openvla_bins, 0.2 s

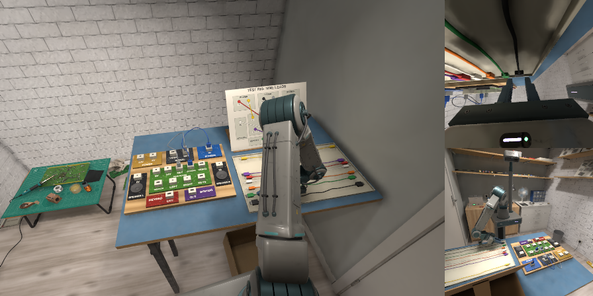R 153 194 837, -80 53 28, 19 67 -72, 26. Base. Head -16 43. Camera 1549, 0 -73 -68

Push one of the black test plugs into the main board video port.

125 130 128 126 128 128 60 128 128 128 128 128
